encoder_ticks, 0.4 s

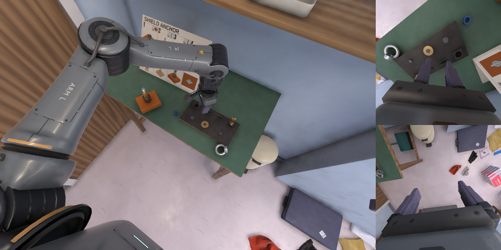R joints -26 130 18 106 -65 30 -53, 448 -437 333, 1 1 -100, 1 -100 -1, 94. L joints 96 23 -114 78 -72 9 105, 562 173 150, 0 3 -100, 65 76 2, 36. Torso joints 561. Base. Head 33 66. Camera 210 33 771, 34 22 -91, 55 -84 0
1755,3523,2254,3251,1305,2390,1448,94,3141,2307,754,2933,1234,2152,3239,36,561,0,0,2048,2424,2797

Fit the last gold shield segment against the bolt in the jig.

1753,3522,2254,3251,1306,2388,1448,94,3119,2192,768,2810,1227,2180,3433,36,562,0,0,2048,2424,2797
